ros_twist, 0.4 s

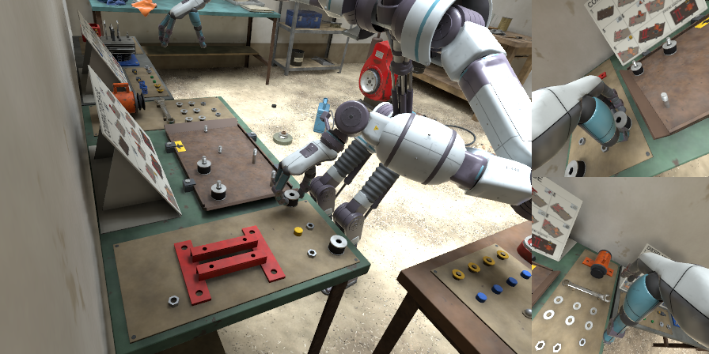R 626 -466 258, 0 0 -100, 99 -15 0, 119, tips 21 -14 152, 30 130 154, 6 130 155. L 534 269 57, 0 0 -100, -100 -1 0, 33, tips 21 -31 153, 34 -84 155, 9 -85 154. Base. Camera 979 856 608, -42 -70 -57, -89 44 12

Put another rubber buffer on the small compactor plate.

right_twist: {linear: {x: 0.000, y: 0.000, z: 0.000}, angular: {x: 0.00, y: 0.00, z: 0.00}}
right_gripper: {position: 0.119}
right_thumb: {thumb_x: 0.000, thumb_y: 0.000, thumb_z: 0.000}
right_index: {index_x: 0.000, index_y: 0.000, index_z: 0.000}
right_middle: {middle_x: 0.000, middle_y: 0.000, middle_z: 0.000}
left_twist: {linear: {x: 0.131, y: -0.151, z: 0.048}, angular: {x: 0.00, y: 0.00, z: 0.00}}
left_gripper: {position: 0.018}
left_thumb: {thumb_x: 0.000, thumb_y: 0.000, thumb_z: -0.002}
left_index: {index_x: 0.000, index_y: 0.000, index_z: -0.002}
left_middle: {middle_x: 0.000, middle_y: 0.000, middle_z: 0.000}
cmd_vel: {linear: {x: 0.000, y: 0.000}, angular: {z: 0.000}}
